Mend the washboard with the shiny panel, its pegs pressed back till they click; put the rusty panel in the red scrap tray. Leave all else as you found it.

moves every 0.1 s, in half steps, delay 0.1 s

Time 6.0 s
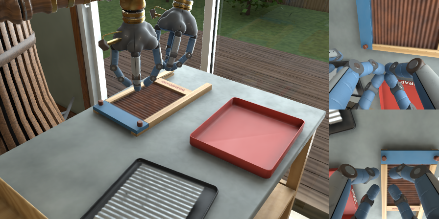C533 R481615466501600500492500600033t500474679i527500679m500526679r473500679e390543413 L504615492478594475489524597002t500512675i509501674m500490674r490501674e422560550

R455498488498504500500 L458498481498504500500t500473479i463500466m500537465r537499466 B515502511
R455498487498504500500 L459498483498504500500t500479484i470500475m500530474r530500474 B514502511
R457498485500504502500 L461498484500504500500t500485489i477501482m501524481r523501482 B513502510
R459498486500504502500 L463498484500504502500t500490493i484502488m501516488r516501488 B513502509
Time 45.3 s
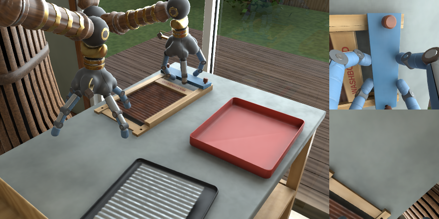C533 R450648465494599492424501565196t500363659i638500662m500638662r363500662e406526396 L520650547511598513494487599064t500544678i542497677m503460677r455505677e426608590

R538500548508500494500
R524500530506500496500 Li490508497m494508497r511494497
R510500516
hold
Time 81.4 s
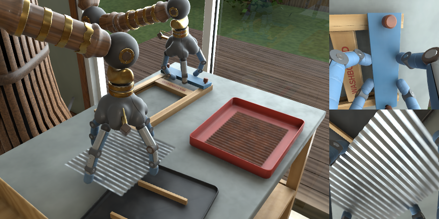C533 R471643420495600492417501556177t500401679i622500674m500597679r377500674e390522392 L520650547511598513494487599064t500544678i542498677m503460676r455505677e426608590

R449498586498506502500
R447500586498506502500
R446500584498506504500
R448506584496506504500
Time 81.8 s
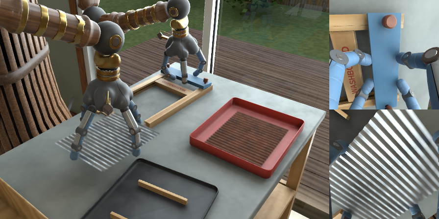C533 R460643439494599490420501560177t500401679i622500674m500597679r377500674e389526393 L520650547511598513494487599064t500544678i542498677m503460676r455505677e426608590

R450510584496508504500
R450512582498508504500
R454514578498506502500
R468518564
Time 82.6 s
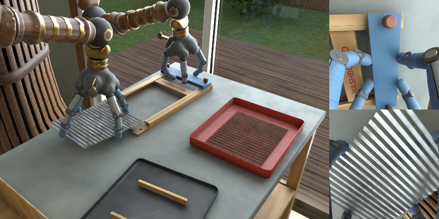C533 R448651464491599488424501565177t500401679i622500674m500597679r377500674e396541398 L520650547511598513494487599064t500544678i542498677m503460676r455505677e426608590

hold
hold
R500502504
R502506506
R504510508498498498500
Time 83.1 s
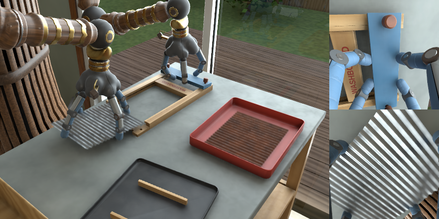C533 R448652465490599488424501565177t500401679i622500674m500597679r377500674e397542398 L520650547511598513494487599064t500544678i542498677m503460676r455505677e426608590

R504508506
R500504506
hold
hold
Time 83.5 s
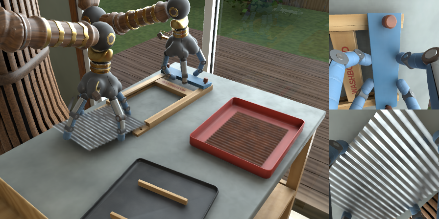C533 R449654466491599487423502564177t500401679i622500674m500597679r377500674e398544399 L520650547511598513494487599064t500544678i542498677m503460676r455505677e426608590

hold
R504498504
R508500508
R510500512502500498500
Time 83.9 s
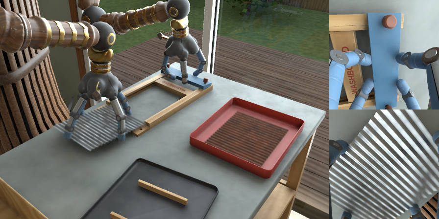C533 R450654466491599487423502564177t500401679i622500674m500597679r377500674e399544399 L520650547511598513494487599064t500544678i542498677m503460676r455505677e426608590

R510502514m500456500r506500503
R510504516504500496500
R510504518506500494500
R514506520506500494500
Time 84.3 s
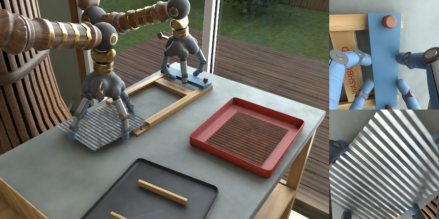C533 R453655469494599491424501565177t500401679i622500674m500597679r377500674e398546400 L520650547511598513494487599064t500544678i542498677m503460676r455505677e426608590

R518504524506500494500
R516502524504500494500
R512500520502500494500
R506498512
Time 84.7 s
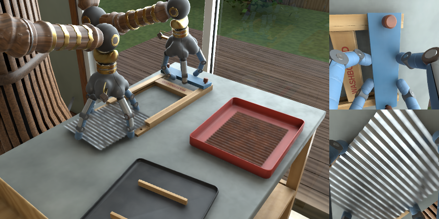C533 R456657474498600494424502565177t500401679i622500674m501597679r378500674e399549401 L520650547511598513494487599064t500544678i542498677m503460676r455505677e426608590

R502498506
R500498502
hold
R500498502500500498500t500523503i495500503m499466502r504500502
Rt500507501i498500501m500489502r502500501
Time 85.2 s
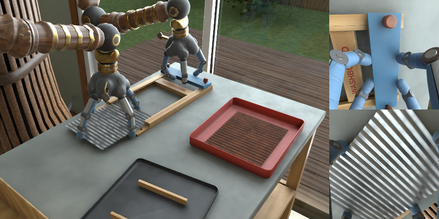C533 R457657474497600495424501565177t500401679i622500674m501597679r378500674e399549401 L520650547511598513494487599064t500544678i542498677m503460676r455505677e426608590

Rt500499500i499500500m500501500r501500500
R498498502t500499500i499500500r501500500
Rt500499500i499500500m500502500
Rt500499500i501500500m500502500
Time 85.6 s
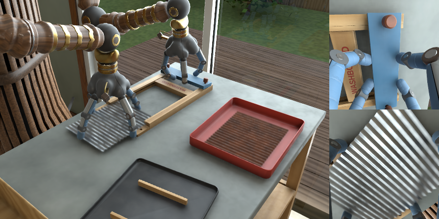C533 R457657474498600495424502565182t500398679i621500674m501600679r378500673e399549401 L520650547511598513494487599064t500544678i542498677m503460676r455505677e426608590

Rt500495501i505500498m500507501r496500498
Rt500493500i514500492m500509500r485500491
Ri518500489r482500488
Ri515500489r483500488
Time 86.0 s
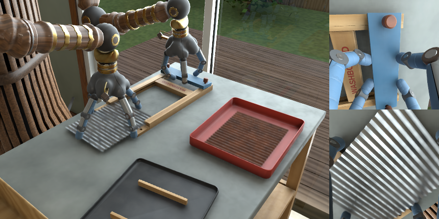C533 R457657474498600495424502565196t500391679i633500667m501609679r366500667e399549401 L520650547511598513494487599064t500544678i542498677m503460676r455505677e426608590

R500496502i511500491r489500492
R500486502i505500495m499500500r493500495
R496476500i503500498e494490496
R476468496502500502500r499500499e476482490
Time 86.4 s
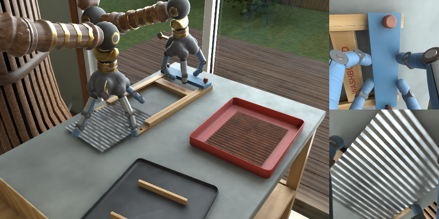C533 R457654474498600495424502565196t500391679i639500663m500609679r355500658e398548401 L520650547511598513494487599064t500544678i542498677m503460676r455505677e426608590

R454468492504500504500i504500497e456472482
R428476486506500504500i505500495
R408486481508500506500r498500498
R400492481510500506500i504500496
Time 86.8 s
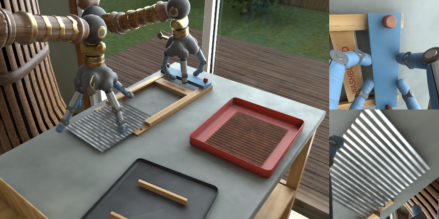C533 R442649471495600499424497565196t500391679i642500661m500609679r356500660e385540396 L520650547511598513494487599064t500544678i542498677m503460676r455505677e426608590

R400492481510500506500i503500497e402454489
R404490481510500506500i503500497e406452495
R410492483508500508500e416450494
R432502486506500506500i503500497
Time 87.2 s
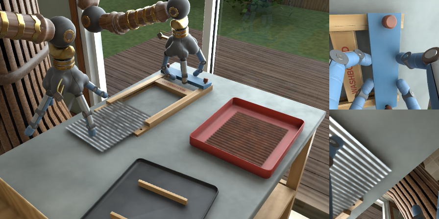C533 R421647467491599507424489564196t500391679i640500663m500609679r356500659e364530395 L520650547511598513494487599064t500544678i542498677m503460676r455505677e426608590

R456512492504502504500i503500497
R478524496i503500497
R496528504i503500497
R514518520
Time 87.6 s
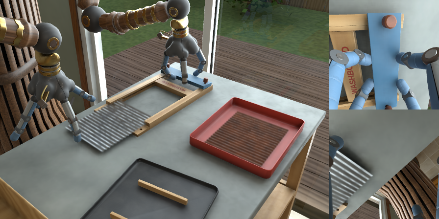C533 R415652466490599509425487564196t500391679i637500665m500609679r356500659e359530396 L520650547511598513494487599064t500544678i542498677m503460676r455505677e426608590

R528504536i505500496
R536498546e546542504
R538498550500498500500e548544506
R540496552i505500496e554546510
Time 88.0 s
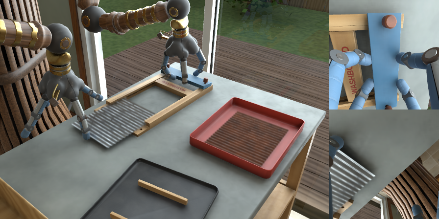C533 R422653474490599509425487564196t500391679i641500662m500609679r356500659e369539397 L520650547511598513494487599064t500544678i542498677m503460676r455505677e426608590

R542496554i505500496e558546512
R546496558e562548514
R546496560t500499500e564548518
R546496558i502500498e564546522
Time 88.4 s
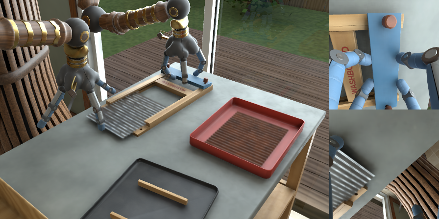C533 R432652486489599509424486564196t500390679i644500659m500609679r356500659e383550400 L520650547511598514494487599064t500544678i542498677m503460676r455505677e426608590

R546496556e562544524
R544498556
R540500554i503500497
R534500544t500501500
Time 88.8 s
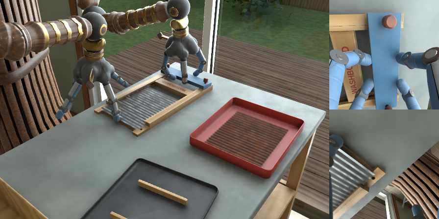C533 R442652498489599508424486564196t500389679i644500660m500609679r356500659e397559406 L520650547511598513494487599064t500544678i542498677m503460676r455505677e426608590

R524500532
R518498524
R512498518
R506498510
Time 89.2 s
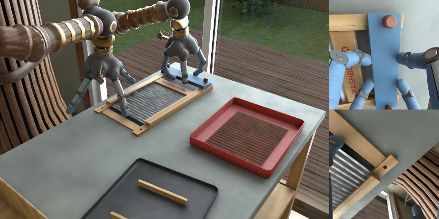C533 R447652503490599508424487564196t500390679i644500660m500609679r356500659e403563409 L520650547511598513494487599064t500544678i542498677m503460676r455505677e426608590

hold
R500500504
hold
R498498502 L496508504
R496488498t500501501 L496500504
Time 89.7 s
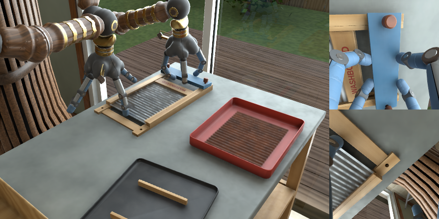C533 R447651503490599508425487565196t500390679i644500660m500609679r356500659e403563410 L520650547511598513494487599064t500544678i542498677m503460676r455505677e426608590

R492474490502500500500 L494488502
R484460468502508500500e454472474 L486474494
R476452446502516498500e420460464 L476466480498498500500t500490496m495506499r511493497
R474460426504526494500t500499499 L458476456
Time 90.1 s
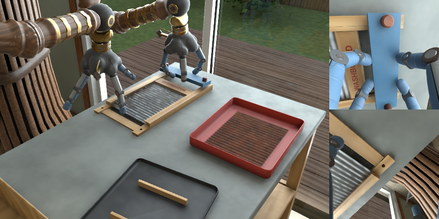C533 R444644497491599510429487569196t500391680i644500660m500609679r356500659e393557404 L517646545510599512493488599064t500544678i542498677m503460677r455505678e425608590

R474472414504534494500 L444490438
R475476410504536494500 L436498430e480498476
R475476410504536494500 L436500428e480496474
R477478410504536494500 L438500428e484496474
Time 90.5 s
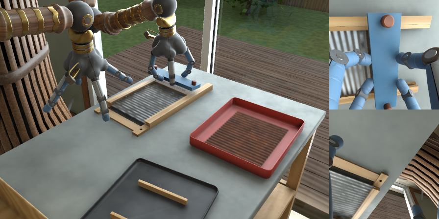C533 R439638477500599515449487585196t500390679i644500660m500609679r356500659e364545400 L504645530510599513493488599064t500544678i542498677m503460677r456505678e421608585

R475478412504536494500e406412493 L438498428
R476476412504536494500e440370480 L436498426
R478476410504534494500e460356482 L436498426
R478478416504532494500e462374494 L436500428
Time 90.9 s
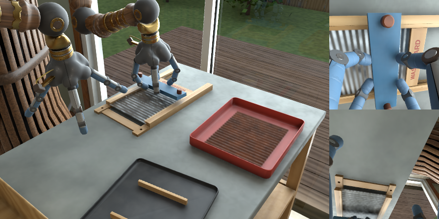C533 R435633457508598517473486595196t500390679i644500660m500609679r356500659e348520397 L490645514510599513493488599064t500544678i542498677m503460677r456505678e417606580

R480478426504530494500e474392502 L436498428
R484484446502522496500e486420502 L434498428
R490490466500514498500e498448500 L436498428
R496494486e502476500 L436498428
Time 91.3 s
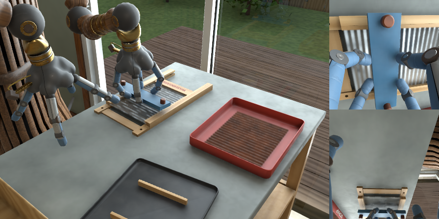C533 R432630444514598517490484598196t500390679i644500660m500609679r356500659e343502397 L476645497510599513493488599064t500544678i542498677m503460677r456505678e414603573

Re504488498 L438498426
R498500504500500500500 L442504436
L452504446i490508497m494506498r511494496
L466508464
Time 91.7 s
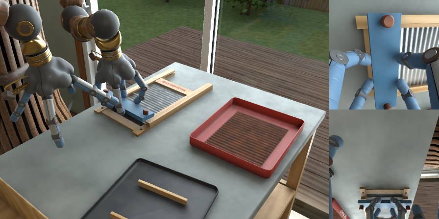C533 R432630443514598517491484598196t500390679i644500660m500609679r356500659e344501397 L464646483510599513493488599064t500544678i542498677m503460677r456505678e411600565

L478508478
L490504492
hold
hold
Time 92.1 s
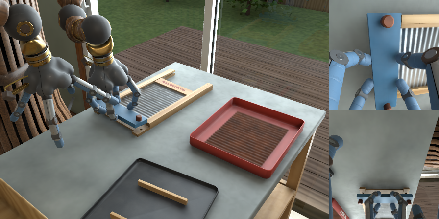C533 R432630443514598517491484598196t500390679i644500660m500609679r356500659e344501397 L461647479510599513493488599064t500544678i542497678m503460677r456505678e411599563

hold
hold
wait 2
L498510502
L498522500
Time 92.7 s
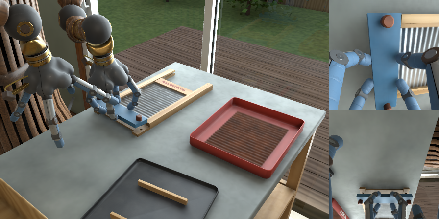C533 R432630443514598517491484598196t500390679i644500660m500609679r356500659e344501397 L461648479510599512493488599064t500544678i542497678m503460677r456505678e411600563

L496526500
L498522502
L500516506
L504508510
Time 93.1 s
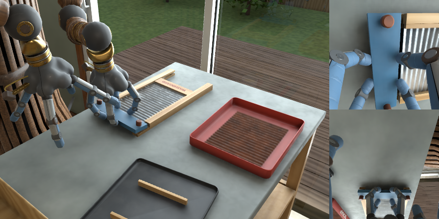C533 R432630443514598517491484598196t500390679i644500660m500609679r356500659e344501397 L461653479510599513493488599064t500544678i542497678m503460677r456505678e411600564

L506506512
L508506514
L506504512
hold
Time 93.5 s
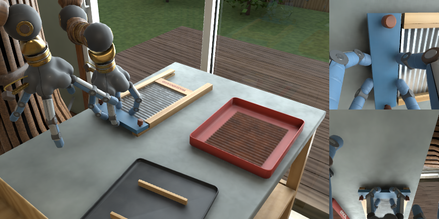C533 R431630443514598517491484598196t500390679i644500660m500609679r356500659e344501397 L463653481510599513493488599065t500544678i542497678m503459677r456505677e411601565

hold
hold
Lt500495498i495504498m497504499r505497498
Lt500499500i499500500m500501500r501500500
Lt500501500i501500500m500499500r499500500
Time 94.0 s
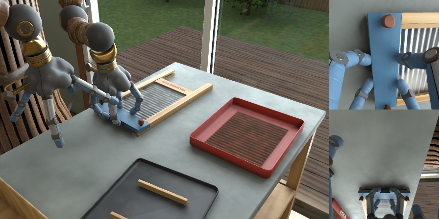C533 R432630443514598517491484598196t500390679i644500660m500609679r356500659e344501397 L463653481510599513493488599065t500544678i542497678m504459677r456505677e411601565

L498504504t500502500i502501500m500498500r498500500
Lt500503500i502501500m499497500r497500500
Lt500504500i503501500m499497500r496500500
Lt500512501i512502500m498488500r488497501
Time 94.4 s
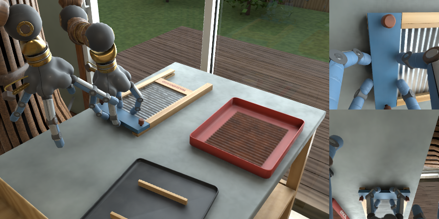C533 R432630443514598517491484598196t500390679i644500660m500609679r356500659e344501397 L463654481510599513493488599069t500545677i545497678m503456678r453505677e411601565

Lt500519502i515502501m498485501r483496501
Lt500519502i512502501m498487501r488496501
Lt500508501m498492501r495498501
Lt500499500
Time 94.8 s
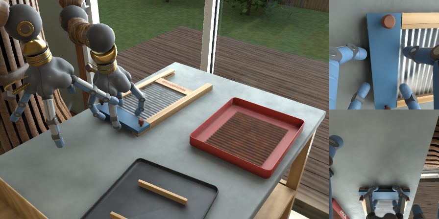C533 R432630444514598517491484598196t500390679i644500660m500609679r356500659e344501397 L463654481510599512493488599103t500565679i558499679m501442679r439501678e411601566

Lt500495500i501501500r501499500
Li501501500
hold
L498496502
L498490502
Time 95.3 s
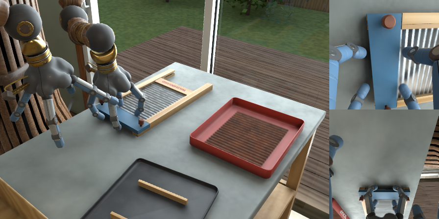C533 R432630443514598517491484598196t500390679i644500660m500609679r356500659e344501397 L463654481510599512493488599099t500560679i559500679m500441679r441500679e411601566

L498476502t500494500i494500500m500505500r505500500
L498462502t500489500i489500500m500511500r511500500
L502454500498498500500t500488500i488500500m500512500r511500500
L506450498t500488500i488500500m500512500r511500500
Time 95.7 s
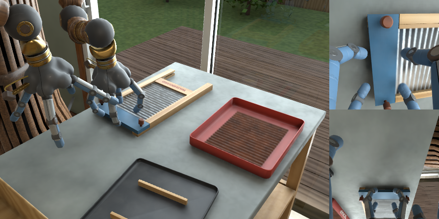C533 R432630443514598517491484598196t500390679i644500660m500609679r356500659e344501397 L463648481510599512493489599086t500552679i553500679m500447679r447500679e411600565

L520456486494500500500t500487500i488500500m500512500r511500500
L540474472490500502500t500487500i488500500m500512500r511500500e516474470
L554488464488500504500t500487500i488500500m500512500r511500500
L556494460486498504500t500487500i488500500m500512500r512500500
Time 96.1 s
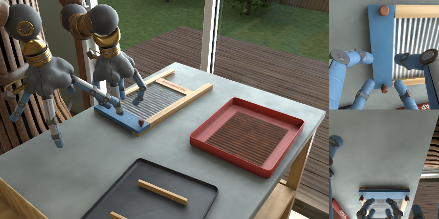C533 R432630443514598517491484598196t500390679i644500660m500609679r356500659e344501397 L469641476509599507493494600056t500537679i539500679m500461679r459500679e415596559

L550496464486498504500t500487500i487500500m500512500r512500500
L542494470486500502500t500487500i487500500m500513500r512500500
L532496480490500500500t500494500i494500500m500506500r505500500
L520498488494500500500t500494500i493500500m500506500r505500500
